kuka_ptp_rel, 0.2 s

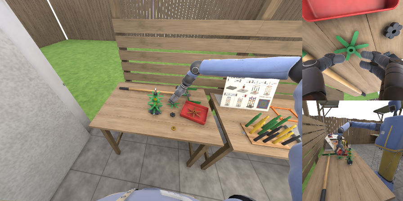R joints 98 44 -112 101 -56 6 7, 815 -193 56, 11 28 -95, -78 62 9, 38, tips 0 -31 159, 15 30 160, -15 30 160. Torso joints 629. Base. Head 1 43. Camera 140 -4 689, 73 2 -69, 2 -100 0

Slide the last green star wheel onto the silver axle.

PTP_REL {A1 -0.91, A2 -0.79, A3 -0.50, A4 -1.23, A5 0.44, A6 0.16, A7 -2.50}
GRIP(38.6)
